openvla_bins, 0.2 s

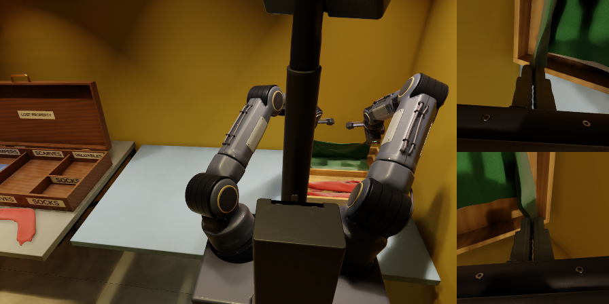R 615 -46 1283, 29 44 85, 3 -89 45, 2. L 350 -57 1330, 14 44 89, -11 90 -43, 2. Base. Camera 1634, -7 -83 -56

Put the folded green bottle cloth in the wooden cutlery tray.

127 138 126 125 128 129 0 127 138 126 125 128 129 0 128 128 128
